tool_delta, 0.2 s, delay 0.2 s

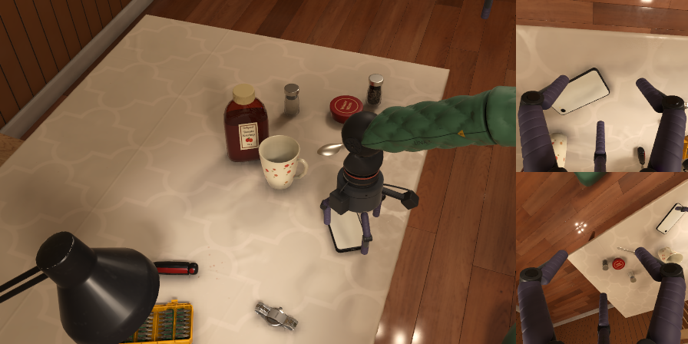R 408 591 993, 0 100 0, -37 0 -93, 102. L 150 913 709, 1 100 -6, 16 -6 -99, 102. Camera 973, -3 72 69, 100 5 0

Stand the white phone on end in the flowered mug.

R500500500500500500500 L498499533500501500500
